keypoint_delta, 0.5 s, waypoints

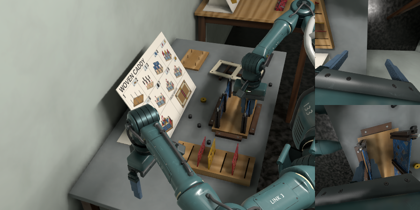R 274 870 997, 0 100 1, -93 0 37, 19. L -73 739 594, 0 100 0, -55 0 -84, 110. Base. Camera 954, -5 63 77, 100 8 0

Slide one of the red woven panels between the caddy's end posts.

R494430481499499500499499500 L500500500
